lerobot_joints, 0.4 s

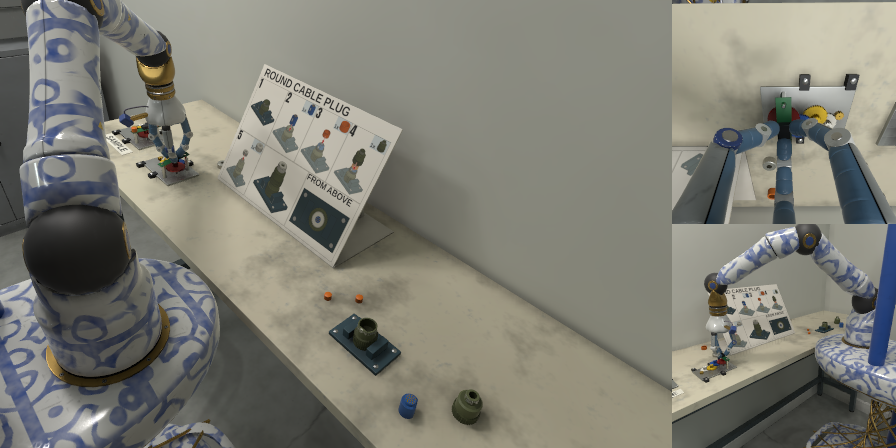R joints -67 46 -20 78 14 57 -15, 395 452 62, 5 0 -100, 50 86 3, 13, tips 0 -15 146, 14 7 147, -11 6 145. Torso joints 481. Base. Camera -25 -487 612, 59 54 -60, 72 -69 9
{"j1.pos": -66.6, "j2.pos": 46.0, "j3.pos": -19.8, "j4.pos": 78.0, "j5.pos": 14.3, "j6.pos": 56.7, "j7.pos": -14.7, "grip.pos": 9, "thumb_x.pos": 0.0, "thumb_y.pos": -14.9, "thumb_z.pos": 146.4, "index_x.pos": 14.3, "index_y.pos": 7.5, "index_z.pos": 146.6, "middle_x.pos": -10.7, "middle_y.pos": 6.5, "middle_z.pos": 145.3, "t1.pos": 481.4, "forward.pos": 0.0, "left.pos": 0.0, "turn_left.pos": 0.0}

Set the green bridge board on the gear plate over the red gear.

{"j1.pos": -66.6, "j2.pos": 45.5, "j3.pos": -19.8, "j4.pos": 77.5, "j5.pos": 14.1, "j6.pos": 57.8, "j7.pos": -14.6, "grip.pos": 0, "thumb_x.pos": 0.0, "thumb_y.pos": -12.2, "thumb_z.pos": 145.0, "index_x.pos": 8.4, "index_y.pos": 3.3, "index_z.pos": 143.6, "middle_x.pos": -11.7, "middle_y.pos": 6.2, "middle_z.pos": 146.1, "t1.pos": 481.5, "forward.pos": 0.0, "left.pos": 0.1, "turn_left.pos": 0.0}
